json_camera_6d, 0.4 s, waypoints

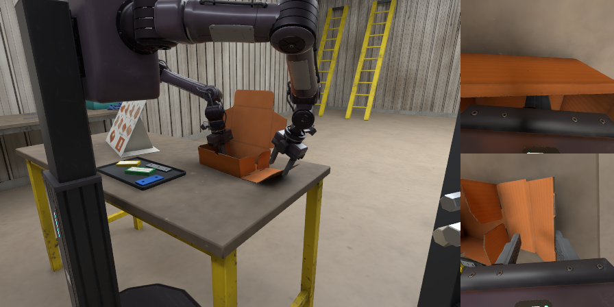R 171 46 978, -27 78 57, 61 59 -52, 56. L -27 18 1245, 19 92 34, 71 -37 60, 0. Base. Camera 1181, -2 -96 -28
{"right": {"position": [0.171, 0.046, 0.978], "rotation": [0.740, -0.205, 0.640, 0.615, 0.593, -0.520], "gripper": 0.056}, "left": {"position": [-0.027, 0.018, 1.245], "rotation": [-0.675, -0.128, 0.726, 0.712, -0.368, 0.598], "gripper": 0.000}, "base": [0.000, 0.000, 0.000]}

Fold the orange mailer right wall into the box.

{"right": {"position": [0.154, 0.021, 0.991], "rotation": [0.741, -0.211, 0.638, 0.576, 0.689, -0.440], "gripper": 0.056}, "left": {"position": [-0.027, 0.029, 1.248], "rotation": [-0.670, -0.123, 0.732, 0.716, -0.365, 0.595], "gripper": 0.000}, "base": [0.000, 0.000, 0.000]}
